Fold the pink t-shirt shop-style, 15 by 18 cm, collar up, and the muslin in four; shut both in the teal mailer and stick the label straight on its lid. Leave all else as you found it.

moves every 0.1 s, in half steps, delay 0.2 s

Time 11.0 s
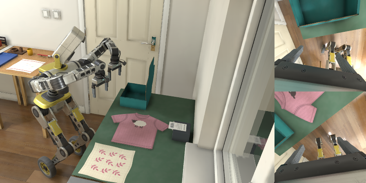C531 R446736637500600500440500420110e389692594 L466743714500600500440500420110e445697783

hold
B500500497
B501500489
B501500479
R500500498 B502500468
L500500498 B503500457
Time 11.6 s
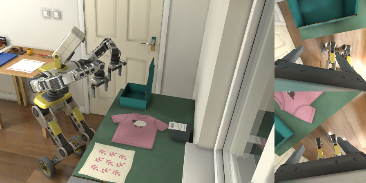C531 R445736635500600500439500421110e388692594 L466743712500600500438500421110e447697782

B503500448
B503500440
B504500434
B504500428
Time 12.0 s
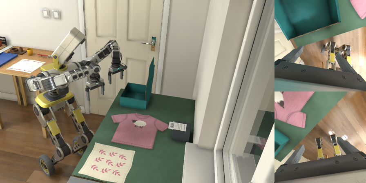C531 R438736623500600500428500430110e377692591 L469744697500600500428500430110e458697770

R500500498 L500500498 B505499424
B505499421
B505500420
B504500420
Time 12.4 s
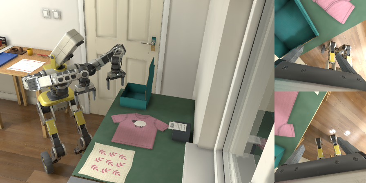C531 R422736607500600500415500447110e357692588 L469743671500600500415500448110e474697746

B504500422
B504499426
B504499431
B504500438
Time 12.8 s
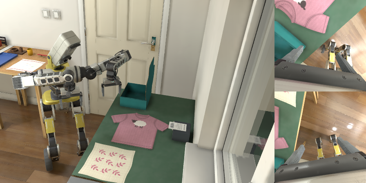C531 R402736593500600500405500469110e334692591 L463743645500600500405500469110e485696716

B504500445
B503500454
B502500463
R500500502 L502500502 B501500474
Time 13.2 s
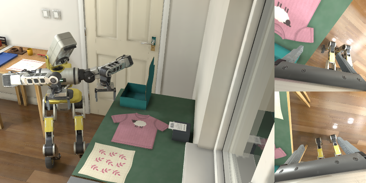C531 R385736586500600500401500487110e317692596 L455744626500600500401500487110e489696691

R502500502 B501500484
L502500502 B502500494
R502500500 B510500499
L500500500 B524500501
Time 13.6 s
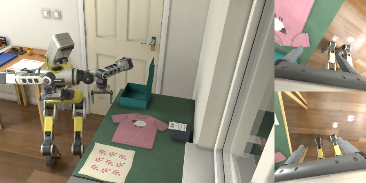C531 R379736584500600500400500494110e309692600 L451743619500600500400500494110e490697680

B539500500
B550500499
B557500499
B560500499
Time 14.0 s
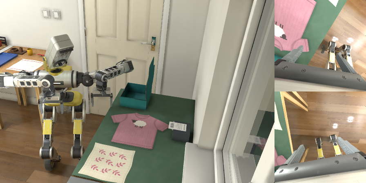C531 R380736572500600500400500493110e310692591 L451743608500600500400500494110e490697671

B558500499
B551500499
B541500500
B529500500
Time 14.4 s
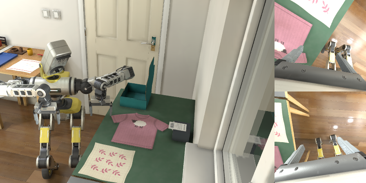C531 R381736547500600500400500494110e311692566 L453744582500600500400500494110e492697645

B514500500
B503500502
B500500509
B502500517
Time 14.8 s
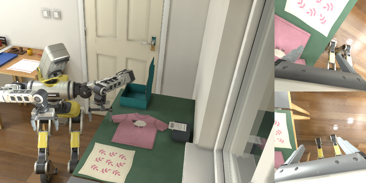C531 R382736536500600500400500494110e312692553 L454744571500600500400500494110e493697632

B504500525
B505500533
L500500502 B507500541
R502500500 B508500548
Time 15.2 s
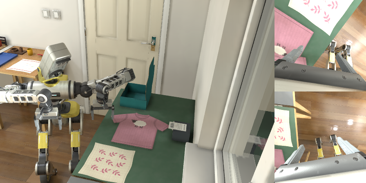C531 R387736537500600500401500488110e316692550 L457743576500600500401500488110e493697637

B509501555
B509501561
L502500502 B510501566
B511500570
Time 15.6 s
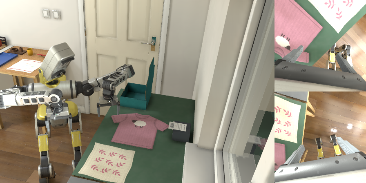C531 R403736538500600500404500473110e329692541 L466743587500600500404500473110e492698652

B512500575
R500500502 B512501578
R502500502 B512501581
B512501583
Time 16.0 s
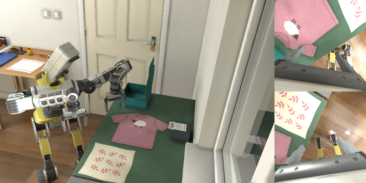C531 R424736543500600500412500453110e351692530 L475743605500600500412500453110e487698673

B513501584
B513501583
B513501583
B512501582
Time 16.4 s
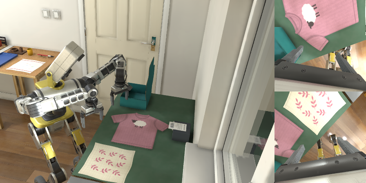C531 R447736555500600500426500433110e379692525 L480743627500600500426500433110e475698696

B512501579
B512501576
B511501572
B510501567
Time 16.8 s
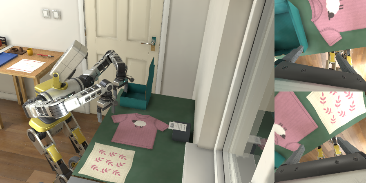C531 R465736572500600500444500417110e407692526 L480743650500600500444500417110e459698716

B509500562
B509500557
R500500498 B508500550
B507500543
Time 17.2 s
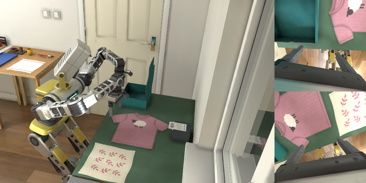C531 R477736588500600500462500408110e429692532 L476743668500600500462500408110e442698728

L500500498 B505500535
R498500498 B504500528
B503501520
B502500512
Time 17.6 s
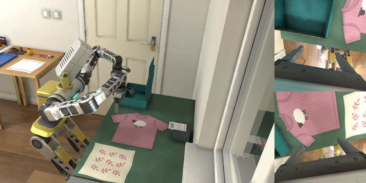C531 R482736599500600500473500404110e443692538 L472743678500600500473500404110e429698734

L502500500
R500500498
hold
hold
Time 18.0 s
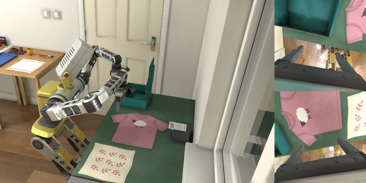C531 R483736601500600500476500403110e447692540 L471743680500600500476500403110e425697736

R497504492500500500496 L498500488500500500496
R496510484500500500489 L497502474500500500489
R493516475 L495506458
R490522469500500500490 L495510448500500500490
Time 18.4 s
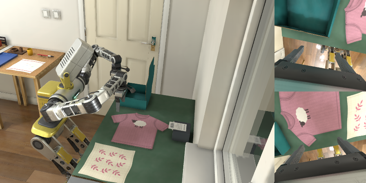C531 R483736600500600500476500403099e447693539 L471744679500600500476500403099e426696735

R487530463 L496514438
R487536459500500500489 L495516430500500500489
R489538459 L495520428
R487538461500500500491 L497524430498500500491
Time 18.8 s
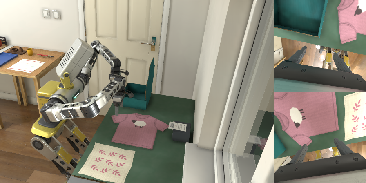C531 R480742593500600500476500403078e445695532 L470746667500600501476501403078e430685728

R487540463 L499528432
R487542463500500502491 L501530431498498500491e553476441
R489544461 L503534431e565496445
R489546463500500500492 L507542430498500498492e574510446
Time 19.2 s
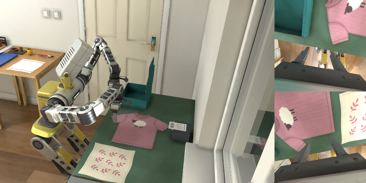C531 R478750585500600500476500403060e443700523 L469751652500600501476501403060e438674715

R488550467 L508548434e574520448
R488552471500498500492 L506552441498500500492e570532450
R491556477 L506554455e563542461
R496558482500500500497 L504556467500500500497e557548474
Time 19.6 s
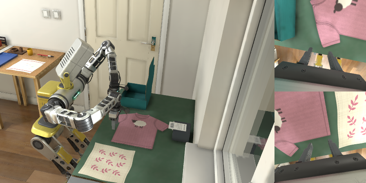C531 R475761577500600500476500403044e439705515 L470761637500600500476500403044e453675702

R497558490 L501556480e548550482
R497554494 L500556488e539548489
R500542498 L501544496
R500530500 L502532498
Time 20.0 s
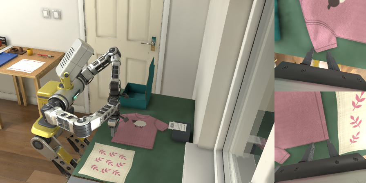C531 R474773574500600500477500403041e438711512 L470773631499600501476500403041e466684695

R500516500 L500516500
R500506500
R500500500
hold
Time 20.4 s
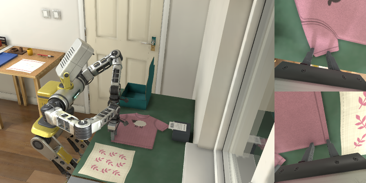C531 R474779574500600500477500403041e439714512 L471779630500600500476500403041e470689693

L500498500
L498492502
L497482504
L495468509
L493456511
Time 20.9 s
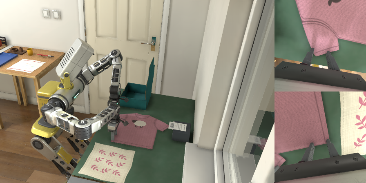C531 R474779574500600500477500403041e439714512 L470778631500600500476500403041e469688694

L490448513
L488442514
L488440516
L490438515500500500500e470490532
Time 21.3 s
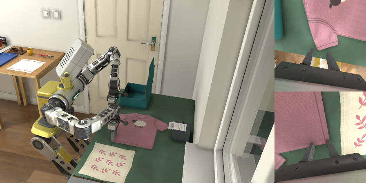C531 R474779574500600500477500403041e439714512 L468768633500600500476500403041e465685699

L490440515e472492532
L488440516e473492526
L490446513
L491454511500500500500
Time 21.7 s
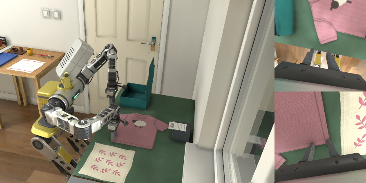C531 R474779574500600500477500403041e439714512 L466754637500600500476500403041e458682706

L493464509
L495474507
hold
hold
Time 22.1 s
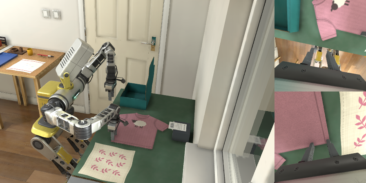C531 R474779574500600500477500403041e439714512 L464745639500600500476500403041e453681710

L500500500
L500500500
hold
L502500502
L503500504500498498500
L505498509500494498500
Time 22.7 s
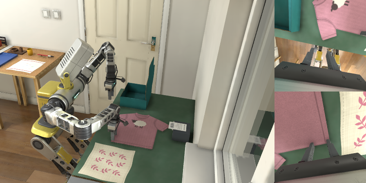C531 R474779574500600500477500403041e439714512 L464744639500600500476500403041e452680710

L508496513500492498500
L513494519500490498500e482498515
L515492522497488496500e474496520
L516490526497486496500e473500524
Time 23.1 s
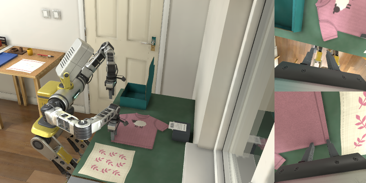C531 R474779574500600500477500403041e439714512 L466744642501600500481500402041e451681712

L516490532497484496500e471504526
L517490536497482496500e468506530
L517488538495480495500e464510533
L515490540493478495500e462514535
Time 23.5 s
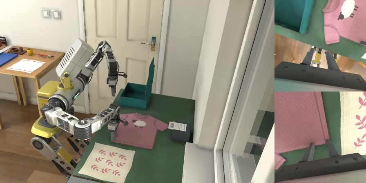C531 R474779574500600500477500403041e439715512 L469742648504600498492498400041e445681717

L514492543492478497500e460518535
L512492543492478497500e460522535
L511494541490478499500e462530535
L509496539488480500500e464536535
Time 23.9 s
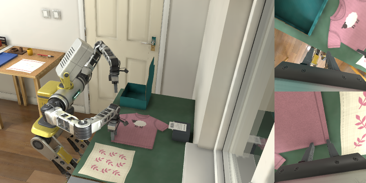C531 R474779574500600500477500403041e439714512 L472740657508599493508492401041e437684724

L507500535486480500500e466540535
L504504532484482502500e470546532
L501508526482484502500e474554530
L500510518482486504500e481556527
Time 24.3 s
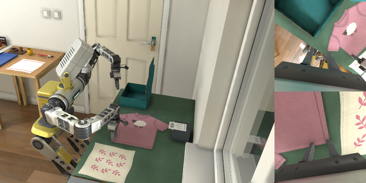C531 R474779574500600500477500403041e439714512 L474739665509598484523482404041e430692732

L499512510480490505500e487558522
L500514502480494505500e496562517
L501516492481498507500e508560511
L500516484483502506500e517560506
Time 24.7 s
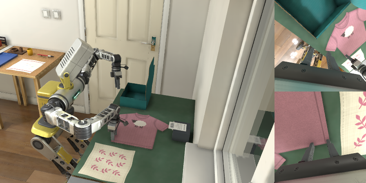C531 R474779574500600500477500403041e439714512 L474741668508595471532470410041e425704738

L499516476483504506500e523558503
L498514468485508506500e532556496
L497512462487512506500e541552493
Re498498500 L496512456491514505500e546544484
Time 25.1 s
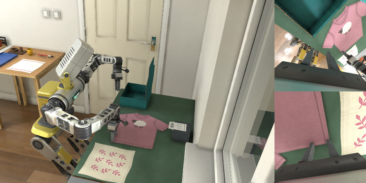C531 R474779574500600500477500403041e439714512 L474745664503591458532459414041e428718739

L494510452493518505500e552534481
L491506449496520503500e557526474
L491504449498520502500e557518472
L490502451502522500500e556502468
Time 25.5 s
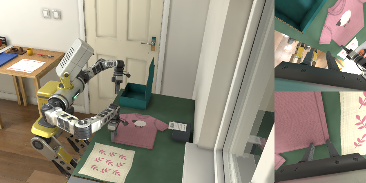C531 R474779574500600500477500403041e439714512 L473747654494588452523455414041e438727736

L490502453506522497500e556496466
L488502455508522497500e554488465
L487504461512520496500e550480465
L488502467513520494500e546472464
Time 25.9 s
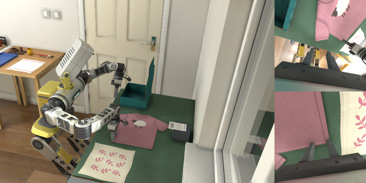C531 R474779574500600500477500403041e439714512 L471748644488589456509457410041e450729729

Re500500500 L490502471515518492500e542468464
L491502475515516492500e536466465
L493504481517514492500e530462468
L494504487519514491500e526458468
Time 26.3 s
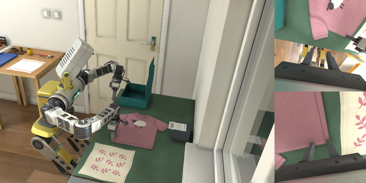C531 R474779574500600500477500403041e439714512 L468748637486594468494467406041e461723721

L497502490519512491500e522458469
L499500494517510492500e516460472
L500502498517508490500e511460476
L502502500515506490500
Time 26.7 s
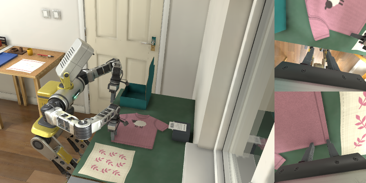C531 R474779574500600500477500403041e439714512 L467749634490598482483481403041e466715714

L502500500513504492500e506468481
L502502502513504492500
L502500502511502492500e502472486
L502500502507502495500
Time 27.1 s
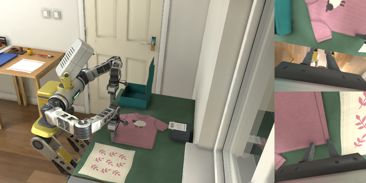C531 R474779574500600500477500403041e439714512 L468749634496600493478493403041e469707709

L502500502506502497500e499482492
L502500502504500497500
L502500502502500498500
L500500500
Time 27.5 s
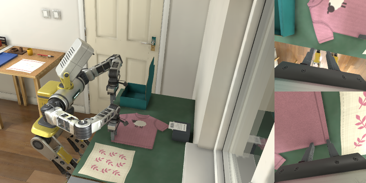C531 R474779574500600500477500403041e439714512 L468749634500600499476499403041e469703707

L500500500
hold
hold
L500510500
L502522498
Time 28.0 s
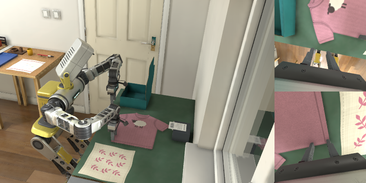C531 R474779574500600500477500403041e439714512 L468749634500600500476500403041e469702706

R500502500 L503536496
L503546494
R500504500 L503558494
L505564491
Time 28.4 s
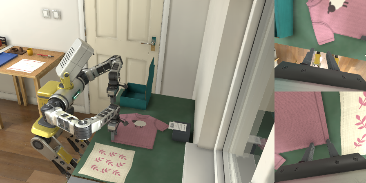C531 R474779574500600500477500403041e439714512 L469755634500600500477500403041e470704706

R500504500 L505568491
L505566491e511524491
R500502500 L503560492500500500500
R500502500 L503552494
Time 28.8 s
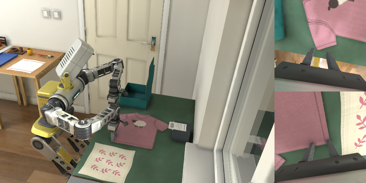C531 R474780574500600500477500403041e439715512 L470769632500600500476500403041e472710704

L503540496
L504526497
L502514498500500500500
hold
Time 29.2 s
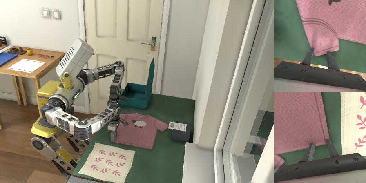C531 R474780574500600500477500403041e439715512 L470779631500600500476500403041e474715702

L500500500500500500497
hold
hold
hold
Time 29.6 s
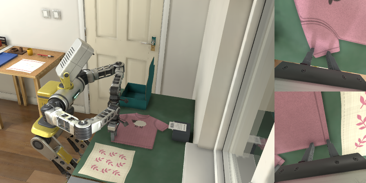C531 R474780574500600500477500403041e439715512 L471780631500600500476500403038e475716702

hold
R500502500
L500504500
R500504500 L500506500500500500503
L498506500
R500502500498500500497 L500506500
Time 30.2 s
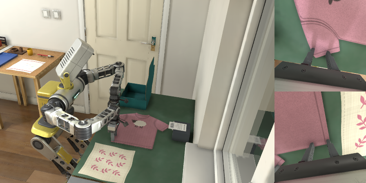C531 R474780574500600500477500403041e439715512 L471781631500600500476500403038e474716702

R500502500498500500509 L500506500500500500497
R502504500 L500508500
hold
R500504500
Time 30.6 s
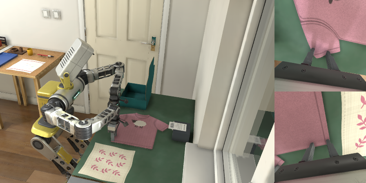C531 R474781574500600499477499403040e439715512 L470781630500600500476500403038e475716702

L500506500
R500504500500500500492 L500506500502500502495
R500506502
R501506504500500500490 L500506500500500500494
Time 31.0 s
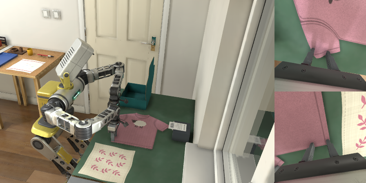C531 R474781574500600499477499403040e439715512 L470781630500600499476499403033e475716702

R501506506500500500495
R501506506502500502490 L500506500502500500494
R501506506 L500506498
R501506504500500500496 L500506498502500502494
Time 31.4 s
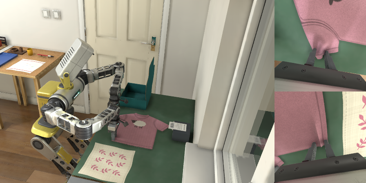C531 R474781575501600499477499403020e440715513 L470781630500600499476499403022e475716702

R501506506500500500500
R501506506500500502494 L500506500500500500494
R501506506
R501506506500500500496 L498506500500500500497
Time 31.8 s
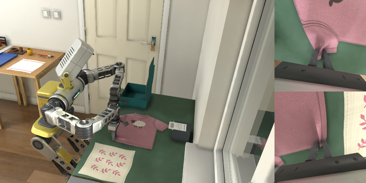C531 R474781576501600499477500403011e440715513 L470781630500600500476500403010e475716701

R501506506 L498506498
R501506506
R501504508 L500506498
hold
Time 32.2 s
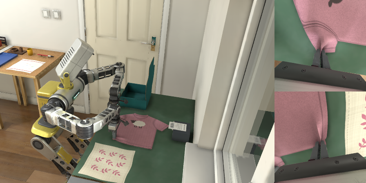C531 R475781576501600499476499403005e441715514 L470781629500600500476500403004e475716701

hold
R498506502
hold
hold
R498506502502500502500
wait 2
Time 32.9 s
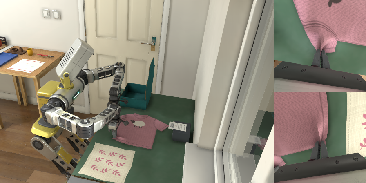C531 R475781577501600499476499403005e441715515 L470781629500600500476500403004e475716701

R496502503 L498496498
R494498503 L498486498
R492492501 L500472500
R490486501 L500458500
